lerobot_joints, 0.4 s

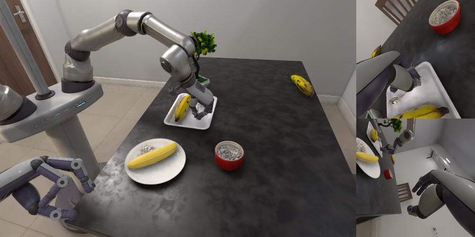R joints 15 57 43 69 62 -140, 750 -236 184, 74 35 -58, 3 84 54, 41, tips 16 23 136, 25 80 138, 6 80 138, -11 31 88. L joints 3 60 48 133 -55 -141, 686 275 42, -23 8 -97, -87 -46 17, 0, tips 16 -44 137, 23 -56 138, 6 -57 137, -11 -28 70. Camera 1052 -283 523, -52 61 -59, 79 61 -6
{"right_j1.pos": 15.3, "right_j2.pos": 56.7, "right_j3.pos": 43.0, "right_j4.pos": 68.6, "right_j5.pos": 62.4, "right_j6.pos": -140.1, "right_grip.pos": 38, "right_thumb_x.pos": 16.4, "right_thumb_y.pos": 22.8, "right_thumb_z.pos": 136.4, "right_index_x.pos": 25.1, "right_index_y.pos": 80.0, "right_index_z.pos": 138.0, "right_middle_x.pos": 5.5, "right_middle_y.pos": 79.8, "right_middle_z.pos": 137.7, "right_ring_x.pos": -10.9, "right_ring_y.pos": 30.6, "right_ring_z.pos": 87.8, "left_j1.pos": 2.8, "left_j2.pos": 60.5, "left_j3.pos": 47.7, "left_j4.pos": 133.0, "left_j5.pos": -55.3, "left_j6.pos": -140.7, "left_grip.pos": 0, "left_thumb_x.pos": 16.5, "left_thumb_y.pos": -44.4, "left_thumb_z.pos": 136.5, "left_index_x.pos": 22.8, "left_index_y.pos": -56.4, "left_index_z.pos": 137.7, "left_middle_x.pos": 5.5, "left_middle_y.pos": -57.1, "left_middle_z.pos": 137.1, "left_ring_x.pos": -11.0, "left_ring_y.pos": -27.9, "left_ring_z.pos": 70.3}

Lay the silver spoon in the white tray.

{"right_j1.pos": 15.3, "right_j2.pos": 56.8, "right_j3.pos": 42.9, "right_j4.pos": 68.6, "right_j5.pos": 62.5, "right_j6.pos": -140.0, "right_grip.pos": 38, "right_thumb_x.pos": 16.5, "right_thumb_y.pos": 22.3, "right_thumb_z.pos": 136.3, "right_index_x.pos": 24.6, "right_index_y.pos": 79.4, "right_index_z.pos": 137.9, "right_middle_x.pos": 5.5, "right_middle_y.pos": 79.9, "right_middle_z.pos": 137.7, "right_ring_x.pos": -10.8, "right_ring_y.pos": 30.6, "right_ring_z.pos": 88.0, "left_j1.pos": 3.0, "left_j2.pos": 61.2, "left_j3.pos": 48.2, "left_j4.pos": 132.3, "left_j5.pos": -54.3, "left_j6.pos": -139.7, "left_grip.pos": 0, "left_thumb_x.pos": 17.5, "left_thumb_y.pos": -52.4, "left_thumb_z.pos": 134.5, "left_index_x.pos": 22.8, "left_index_y.pos": -51.4, "left_index_z.pos": 135.7, "left_middle_x.pos": 5.5, "left_middle_y.pos": -54.0, "left_middle_z.pos": 136.0, "left_ring_x.pos": -11.0, "left_ring_y.pos": -28.0, "left_ring_z.pos": 70.0}
